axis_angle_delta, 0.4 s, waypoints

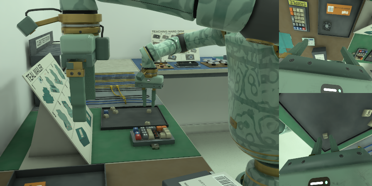R 418 -268 43, 1 1 -100, 96 -28 1, 25. L 575 385 257, 0 0 -100, 0 -100 0, 110. Base. Camera 495 866 408, -3 -96 -27, -100 3 0

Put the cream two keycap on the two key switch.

right position: 0.0 0.0 -2.4; rotation: -0.06 0.02 1.00 0.5
left position: 0.0 0.0 0.0
